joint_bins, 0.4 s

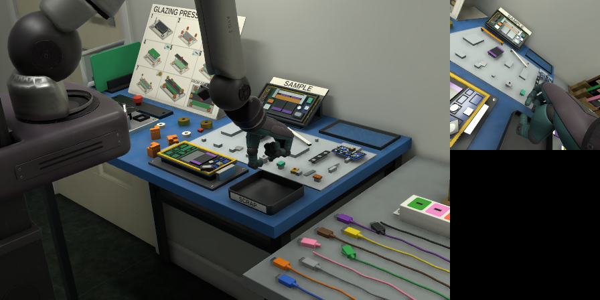R joints 23 51 3 124 -31 -31 7, 454 -72 34, -2 5 -100, 100 7 -2, 9, tips 17 30 107, 18 64 108, 7 43 69, -10 41 60, -21 39 54. Torso joints 761. Base. Camera -308 -952 617, 54 73 -42, 78 -63 -8

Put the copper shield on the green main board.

165 145 151 84 73 160 152 25 128 128 128 128 128 128 127 128 129 128 128 131 128 128 129 128 128 128 128
